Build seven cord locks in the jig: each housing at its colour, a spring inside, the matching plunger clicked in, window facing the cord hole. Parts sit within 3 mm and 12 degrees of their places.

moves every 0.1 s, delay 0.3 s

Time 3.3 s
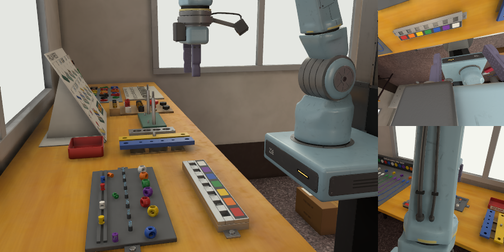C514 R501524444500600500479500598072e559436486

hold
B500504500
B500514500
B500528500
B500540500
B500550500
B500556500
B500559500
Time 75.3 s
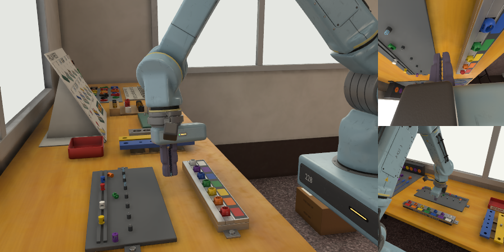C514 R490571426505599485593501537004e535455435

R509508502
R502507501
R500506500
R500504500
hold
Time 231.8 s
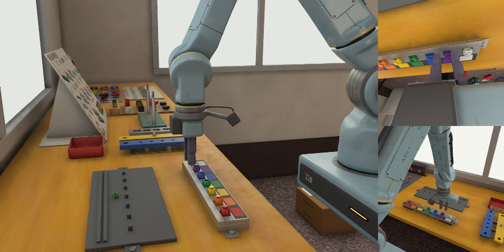C514 R495571443500600500473500596018e537452453

R461503470500491500500
R462505470500491501500
R465506473500491501500
R470507476500491500500
R477508482500492500500
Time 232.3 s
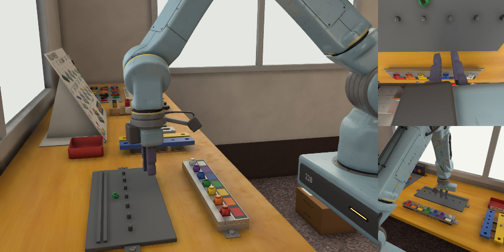C514 R473572426500600500456500590018e526462446

R486508489500494500500
R493505495500497501500
hold
hold
hold
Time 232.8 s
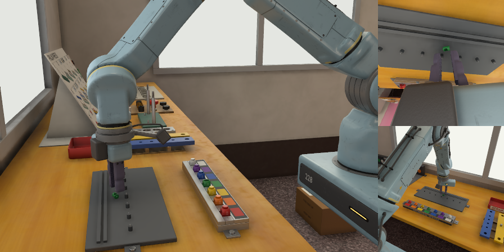C514 R463575418500600500446500584018e519471442

R500504501
R499507502500499500500
R499509502
R500509501
R500506500
hold
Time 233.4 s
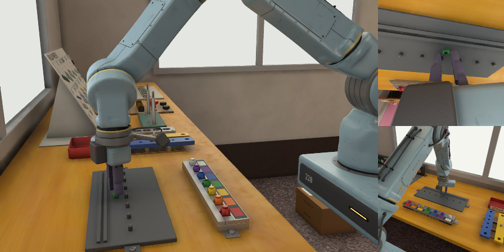C514 R462577418499600500445499584018e518472442

hold
R500500500500500500482
hold
hold
hold
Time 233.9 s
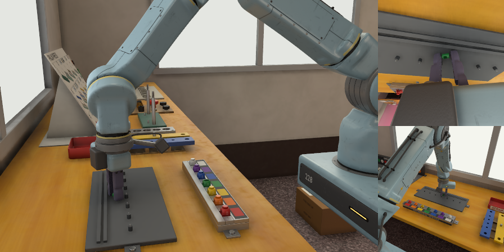C514 R462580418499600500445499583018e517473442

hold
hold
R500496500
R501492500
R504489501500498500500
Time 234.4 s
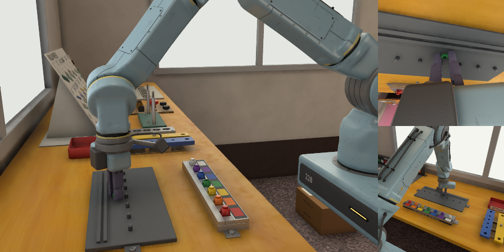C514 R462580418499600500445499583013e517473442

R509487502500497500500
R519489503500496500500
R528493505500494500500
R530500505500494500500
R527506505500494499500
